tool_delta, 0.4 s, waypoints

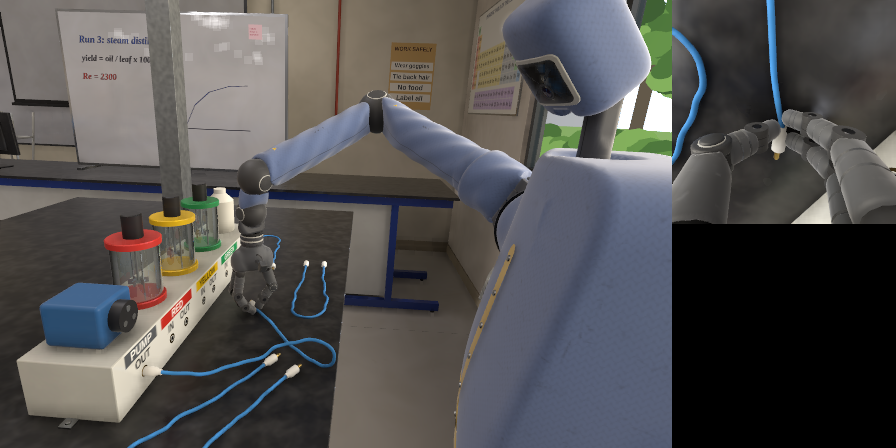R -209 525 973, -1 100 1, -88 0 -47, 3, tips 0 -16 175, 15 7 176, -15 12 178. Base. Camera 1446, 1 28 96, 100 -4 0

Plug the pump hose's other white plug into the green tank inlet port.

R500499488500500500497t500530484i500480489m500474487 B500500500
